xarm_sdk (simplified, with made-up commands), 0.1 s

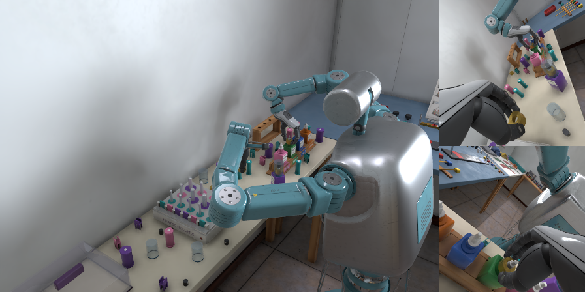R 476 -234 918, 0 0 -100, -100 9 0, 24, tips 15 25 124, 24 63 125, 6 64 125. L 461 154 993, 0 0 -100, -61 80 0, 19, tips 15 -29 124, 23 -63 125, 6 -63 125. Base. Camera -221 1149 1784, 53 -68 -50, -79 -61 -2
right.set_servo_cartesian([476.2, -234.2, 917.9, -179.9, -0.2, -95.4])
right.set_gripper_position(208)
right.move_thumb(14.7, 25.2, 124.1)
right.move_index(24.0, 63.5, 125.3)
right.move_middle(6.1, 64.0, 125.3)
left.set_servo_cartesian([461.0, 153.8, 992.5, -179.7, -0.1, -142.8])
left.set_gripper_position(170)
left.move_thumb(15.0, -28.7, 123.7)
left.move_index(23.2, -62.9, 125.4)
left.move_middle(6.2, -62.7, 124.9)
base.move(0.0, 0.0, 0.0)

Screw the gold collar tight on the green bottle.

right.set_servo_cartesian([475.7, -234.7, 917.4, -179.9, -0.2, -122.6])
right.set_gripper_position(48)
right.move_thumb(17.3, 46.6, 118.1)
right.move_index(22.5, 56.5, 122.7)
right.move_middle(6.1, 54.3, 121.3)
left.set_servo_cartesian([461.1, 153.9, 992.2, -179.8, -0.1, -142.7])
left.set_gripper_position(40)
left.move_thumb(16.5, -49.6, 116.8)
left.move_index(21.4, -50.7, 121.5)
left.move_middle(5.9, -52.0, 120.3)
base.move(0.0, 0.1, 0.0)
